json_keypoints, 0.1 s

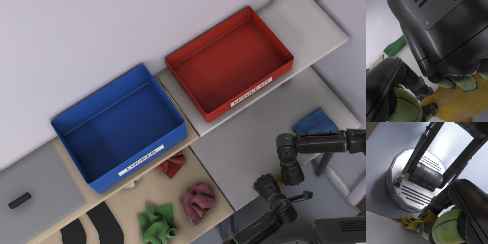R 371 -160 34, 24 -5 -97, -95 18 -25, 0, tips 15 36 125, 20 52 126, 7 49 126, -13 48 122, -27 49 109. L 387 -59 34, 18 -3 -98, -97 18 -19, 0, tips 16 -33 123, 21 -47 125, 5 -46 125, -13 -47 122, -28 -49 109. Base. Camera 50 321 1932, 36 -13 -92, -55 -83 -10
{"right": {"points": [341.6, -153.7, 150.6, 380.2, -161.7, 36.8, 361.1, -158.2, 31.8], "thumb": [15.3, 36.3, 124.5], "index": [19.6, 51.9, 125.7], "middle": [7.4, 49.5, 126.5], "ring": [-13.0, 47.7, 121.9], "little": [-27.2, 48.9, 109.0]}, "left": {"points": [364.4, -55.4, 152.2, 376.9, -56.8, 32.5, 396.3, -60.3, 36.2], "thumb": [15.6, -33.0, 123.1], "index": [21.2, -47.1, 124.6], "middle": [5.4, -46.2, 124.9], "ring": [-12.9, -46.8, 121.9], "little": [-27.6, -49.2, 109.1]}, "base": [0.0, 0.0, 0.000]}

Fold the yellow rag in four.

{"right": {"points": [367.0, -159.1, 147.3, 401.5, -165.7, 32.1, 382.3, -162.2, 27.9], "thumb": [19.6, 71.1, 107.1], "index": [19.6, 32.6, 116.7], "middle": [4.8, 37.8, 119.9], "ring": [-12.8, 47.6, 121.5], "little": [-27.2, 49.4, 108.9]}, "left": {"points": [392.8, -59.2, 149.0, 398.9, -60.0, 28.8, 418.4, -63.6, 31.4], "thumb": [18.4, -62.7, 110.1], "index": [19.0, -29.6, 116.0], "middle": [5.2, -37.9, 120.1], "ring": [-12.9, -47.2, 121.5], "little": [-27.8, -49.9, 109.1]}, "base": [-0.1, 0.0, 0.000]}
